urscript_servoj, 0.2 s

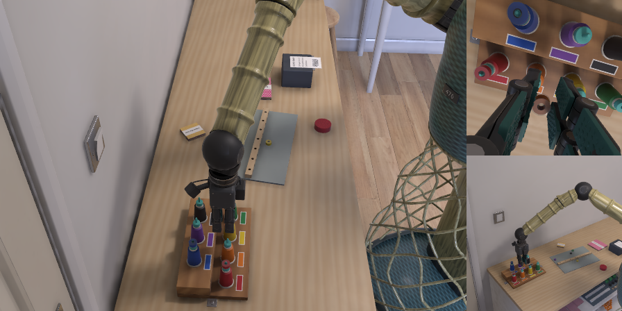R joints 117 -2 35 77 -40 -53 68, 837 84 145, 0 -2 -100, -37 -93 2, 20. Torso joints 693. Base. Camera 1066 863 1080, -23 -71 -67, -95 31 0
servoj([2.0412, -0.0347, 0.6149, 1.3410, -0.7008, -0.9209, 1.1919])
rq_move(210)
set_torso([0.693])
set_base([0.000, 0.000, 0.0000])

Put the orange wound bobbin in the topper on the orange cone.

servoj([2.0107, -0.0567, 0.6111, 1.3126, -0.7117, -0.9077, 1.1915])
rq_move(216)
set_base([0.000, 0.000, -0.0001])
